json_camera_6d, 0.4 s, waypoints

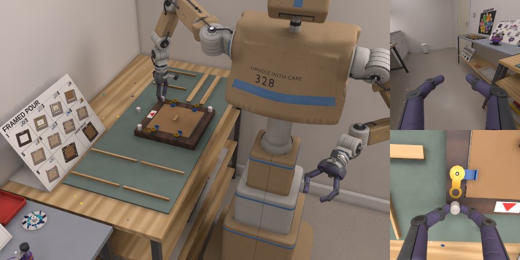R -157 -161 1973, -1 79 61, -35 57 -74, 14, tips 0 -15 145, 0 15 146. L 389 207 1322, -63 65 -42, -76 -40 51, 42, tips 0 30 146, 0 -29 147. Base. Camera 1937, 1 -79 -61
{"right": {"position": [-0.157, -0.161, 1.973], "rotation": [0.937, 0.218, -0.272, -0.349, 0.569, -0.745], "gripper": 0.014, "thumb": [0.000, -0.015, 0.145], "index": [0.000, 0.015, 0.146]}, "left": {"position": [0.389, 0.207, 1.322], "rotation": [-0.169, -0.641, -0.749, -0.758, -0.402, 0.515], "gripper": 0.042, "thumb": [0.000, 0.030, 0.146], "index": [0.000, -0.029, 0.147]}, "base": [0.000, 0.000, 0.000]}

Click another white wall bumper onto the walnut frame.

{"right": {"position": [-0.156, -0.155, 1.976], "rotation": [0.937, 0.218, -0.272, -0.349, 0.570, -0.744], "gripper": 0.000, "thumb": [0.000, 0.006, 0.134], "index": [0.000, -0.018, 0.128]}, "left": {"position": [0.390, 0.207, 1.322], "rotation": [-0.169, -0.639, -0.750, -0.758, -0.403, 0.514], "gripper": 0.042, "thumb": [0.000, 0.030, 0.146], "index": [0.000, -0.030, 0.147]}, "base": [0.000, 0.000, 0.000]}
